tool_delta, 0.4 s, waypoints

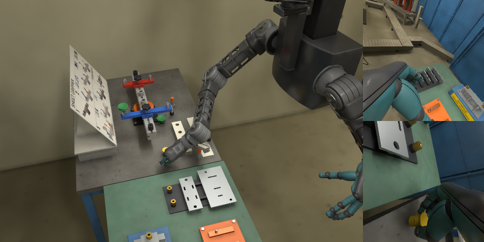R -92 1162 1075, -40 82 41, -72 0 -69, 26, tips 15 27 124, 24 66 125, 6 68 125, -10 42 56. L 393 799 597, -76 62 20, 5 -24 97, 96, tips 15 12 123, 21 -106 124, 4 -106 125, -13 -107 122. Base. Camera 1202, -2 65 76, 100 3 0

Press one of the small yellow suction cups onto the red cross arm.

R451480477500500500485t505539482i496480493m499480492r500500501 L500500500 B500500500
